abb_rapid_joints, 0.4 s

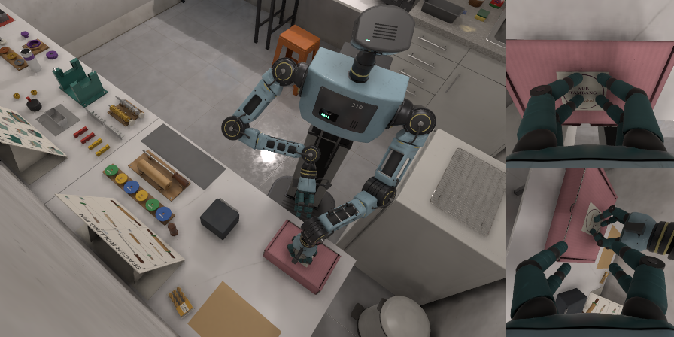R joints 42 30 -90 128 -4 -84 77, 387 11 176, 71 24 -67, 63 21 75, 59, tips 19 -38 131, 19 38 131, -19 38 131, -19 -38 131. L joints 36 3 -38 73 22 -98 114, 512 63 94, 4 0 -100, -19 -98 0, 18, tips 19 17 131, 19 -17 131, -19 -17 131, -19 17 131. Torso joints 810. Base. Camera 953 -18 1253, -51 -17 -84, -42 91 7
T_ROB_R: MoveAbsJ [42.4,29.7,-90.2,127.9,-4.4,-84.2,77.3], vmax, fine, tool0;
T_ROB_R: g_MoveTo 59.3;
T_ROB_R: Set_thumb [18.9,-37.9,130.7];
T_ROB_R: Set_index [18.6,37.6,131.0];
T_ROB_R: Set_middle [-18.6,37.8,130.7];
T_ROB_R: Set_ring [-18.6,-37.9,131.1];
T_ROB_L: MoveAbsJ [35.5,2.5,-37.6,72.5,21.8,-98.2,113.9], vmax, fine, tool0;
T_ROB_L: g_MoveTo 18.2;
T_ROB_L: Set_thumb [18.5,17.1,131.0];
T_ROB_L: Set_index [18.6,-17.3,130.7];
T_ROB_L: Set_middle [-18.6,-17.2,131.0];
T_ROB_L: Set_ring [-18.6,16.7,130.7];
Set_torso [810.1];
Set_base [0.0,0.0,0.0];

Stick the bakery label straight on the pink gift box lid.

T_ROB_R: MoveAbsJ [42.7,32.4,-90.0,130.6,-4.0,-84.5,77.2], vmax, fine, tool0;
T_ROB_R: g_MoveTo 59.6;
T_ROB_R: Set_thumb [18.9,-38.2,130.7];
T_ROB_R: Set_index [18.6,38.0,131.0];
T_ROB_R: Set_middle [-18.6,38.3,130.8];
T_ROB_R: Set_ring [-18.6,-38.3,130.7];
T_ROB_L: MoveAbsJ [35.8,2.3,-37.7,71.7,21.9,-97.7,113.7], vmax, fine, tool0;
T_ROB_L: g_MoveTo 18.4;
T_ROB_L: Set_thumb [18.5,17.3,131.1];
T_ROB_L: Set_index [18.6,-17.4,130.7];
T_ROB_L: Set_middle [-18.6,-17.4,131.1];
T_ROB_L: Set_ring [-18.6,16.9,130.7];
Set_base [0.0,-0.1,0.0];
